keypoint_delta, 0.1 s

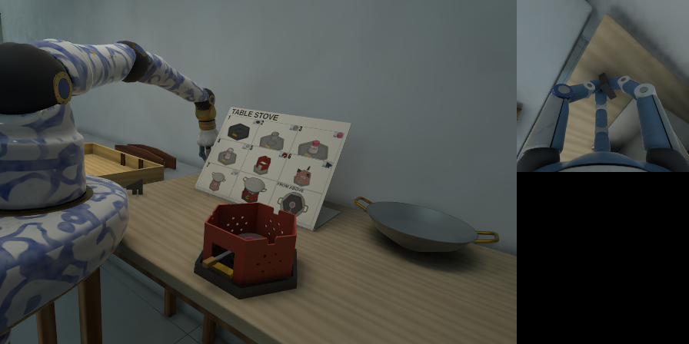R -146 273 1114, 15 97 20, 86 -3 -52, 8, tips 0 -11 145, 15 9 147, -8 1 144. Base. Camera 312, 2 24 97, 100 -10 0

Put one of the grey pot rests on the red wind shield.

R498473498508501496495501505t500505498i488493494m508500496 B500500500
